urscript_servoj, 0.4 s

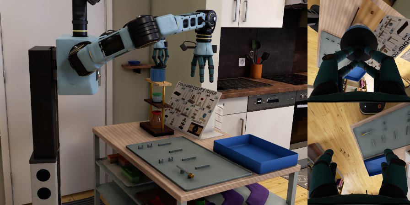R joints 122 40 -109 80 113 -97 -53, 524 -231 1282, 0 0 -100, 0 100 0, 112, tips 19 -66 131, 19 66 131, -19 66 131, -19 -66 131. L joints 98 68 -78 68 -91 105 46, 501 497 1241, 7 -6 -100, 70 71 0, 20, tips 19 19 131, 19 -18 131, -19 -9 128, -19 7 128. Torso joints 854. Base. Camera 98 -1595 1509, 17 96 -23, 99 -17 3
servoj([2.1360, 0.7037, -1.9032, 1.4001, 1.9778, -1.6914, -0.9214]) # right
rq_move(0) # right
set_thumb([0.019, -0.066, 0.131]) # right
set_index([0.019, 0.066, 0.131]) # right
set_middle([-0.019, 0.066, 0.131]) # right
set_ring([-0.019, -0.066, 0.131]) # right
servoj([1.7050, 1.1907, -1.3579, 1.1929, -1.5852, 1.8339, 0.8020]) # left
rq_move(210) # left
set_thumb([0.019, 0.019, 0.131]) # left
set_index([0.019, -0.018, 0.131]) # left
set_middle([-0.019, -0.009, 0.128]) # left
set_ring([-0.019, 0.007, 0.128]) # left
set_torso([0.854])
set_base([0.000, 0.000, 0.0000])

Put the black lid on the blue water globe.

servoj([2.1365, 0.7047, -1.9032, 1.4017, 1.9776, -1.6912, -0.9209]) # right
servoj([1.6925, 1.1884, -1.3732, 1.2023, -1.6087, 1.8405, 0.8057]) # left
rq_move(242) # left
set_thumb([0.019, 0.017, 0.130]) # left
set_index([0.019, -0.014, 0.129]) # left
set_middle([-0.019, -0.014, 0.129]) # left
set_ring([-0.019, 0.012, 0.129]) # left
set_base([0.000, 0.000, 0.0005])
